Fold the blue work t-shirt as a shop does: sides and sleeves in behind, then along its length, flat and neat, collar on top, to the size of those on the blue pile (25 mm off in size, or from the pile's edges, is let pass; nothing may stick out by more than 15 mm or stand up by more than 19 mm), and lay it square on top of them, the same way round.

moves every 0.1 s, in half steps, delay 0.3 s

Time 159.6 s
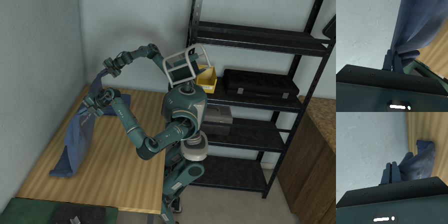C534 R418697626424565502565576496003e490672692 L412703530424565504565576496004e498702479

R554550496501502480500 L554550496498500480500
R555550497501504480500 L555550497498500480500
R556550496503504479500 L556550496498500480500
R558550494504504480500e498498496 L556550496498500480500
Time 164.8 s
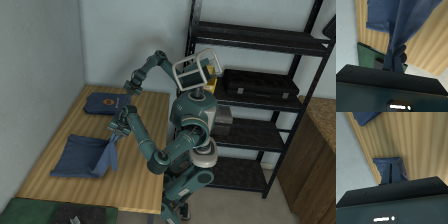C534 R456730623460591513591541494003e506682686 L449737528460591502591541495004e509706464

R478500526 L478500526 B488513499
R477502527 L477500527 B488512500
R478502526 L478500526 B488512500
R478500526 L478500526 B488512500
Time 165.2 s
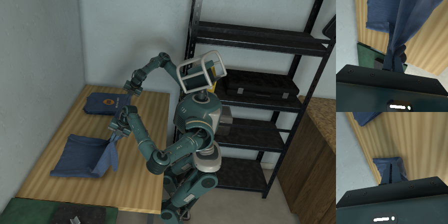C534 R456730624460591513591541494003e512684683 L449737528459591502591541494004e508705464

R478500526 L479500524 B488512500
R479500524 L479500524 B488511500
R482500524 L479500524 B489511500
R482500524 L480500523 B489511500
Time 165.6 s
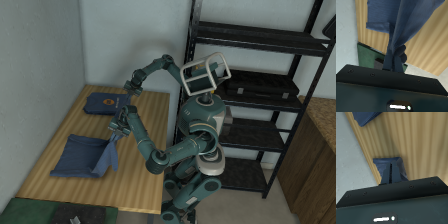C534 R456730624460591513591541494003e518686680 L449737528460591502591540494004e508704463

R480500523 L482500521 B490511500
R483500520 L483500520 B490510499
R483500520 L483498520 B491509499
R483500520 L484500518 B491508500
